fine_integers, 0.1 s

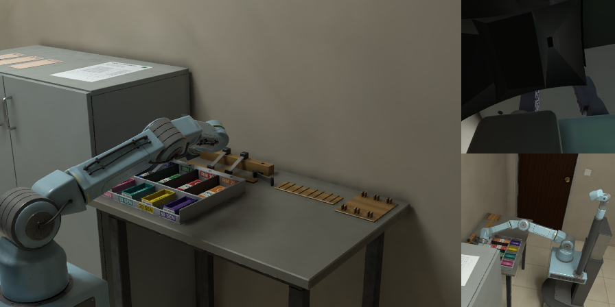R 763 238 71, 0 89 -45, -100 0 -1, 34. Base. Camera -616 -1133 724, 73 60 -32, 63 -78 -1
76300,23765,7143,-15442,15379,9475,3368,0,0,0

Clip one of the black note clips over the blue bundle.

76326,23363,7744,-15473,15385,9481,3368,0,-12,0
